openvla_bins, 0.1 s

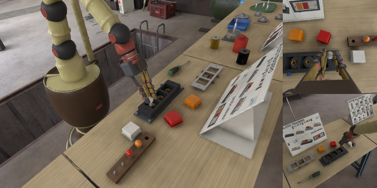R 34 12 779, 41 85 34, -64 53 -55, 22. Base. Camera 628, -8 -76 -65

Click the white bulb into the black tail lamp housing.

130 128 136 128 128 128 32 128 128 128
